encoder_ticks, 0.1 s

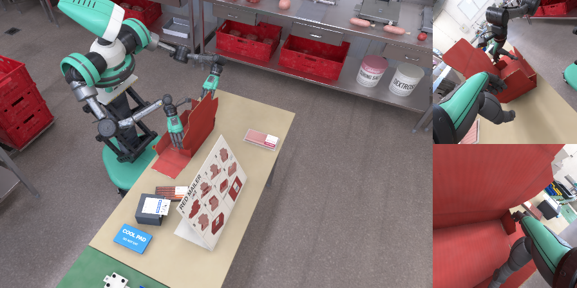R joints 49 18 -51 98 9 -106 88, 541 -78 867, 4 11 -99, 74 -67 -5, 96, tips 15 -37 106, 21 131 106, 4 130 108, -13 131 104, -31 125 83. L joints 52 35 -24 81 88 -92 -60, 539 185 945, 2 -15 -99, -9 99 -15, 55, tips 14 -12 125, 21 -82 126, 4 -82 125, -13 -82 122, -28 -84 109. Torso joints 248. Base. Camera 1261 -934 2119, -33 56 -77, 86 51 1
2611,2250,1471,3160,2149,843,3051,96,15,-37,106,21,131,106,4,130,108,-13,131,104,-31,125,83,2644,2448,1771,2972,3046,997,1370,55,14,-12,125,21,-82,126,4,-82,125,-13,-82,122,-28,-84,109,248,0,0,2048

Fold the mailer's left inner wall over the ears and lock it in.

2598,2300,1486,3191,2226,889,2976,96,15,-37,106,19,120,113,5,128,108,-13,131,104,-31,125,83,2646,2446,1768,2967,3044,997,1369,55,15,-12,125,21,-81,126,4,-82,125,-13,-82,122,-28,-84,109,248,0,0,2048
